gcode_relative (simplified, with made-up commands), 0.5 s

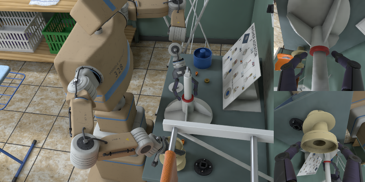R 369 -294 160, 20 54 -82, -94 35 0, 97, tips 0 -57 146, 0 56 147. L 402 5 171, 30 -53 -79, 87 50 -1, 68, tips 0 43 146, 0 -42 147. Base. Camera 542 -1032 1325, -25 65 -72, 97 23 -13

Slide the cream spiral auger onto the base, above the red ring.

T1 G91 G1 X-24.4 Y40.2 Z93.8 A-0.1 B-0.3 C-3.4 S76.4
T1 M100 (thumb) 0.0 33.6 -5.3
T1 M100 (index) 0.0 -46.4 -13.1
T2 G91 G1 X-42.8 Y76.9 Z46.0 A5.1 B2.5 C-16.7 S32.1
T2 M100 (thumb) 0.0 -20.1 0.1
T2 M100 (index) 0.0 18.8 0.1
